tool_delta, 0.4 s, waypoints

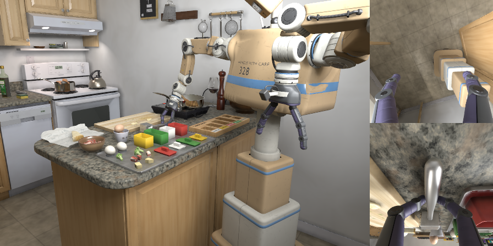R -117 442 1574, -36 87 -34, 69 0 -72, 18, tips 0 -18 146, 0 17 146. L 268 236 724, 0 100 0, -54 0 84, 126, tips 0 75 146, 0 -74 147. Base. Camera 1376, 0 27 96, 100 -1 0

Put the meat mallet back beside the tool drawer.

R493499488500501500516t500489500i500511501 L500500500500500500500 B500500500
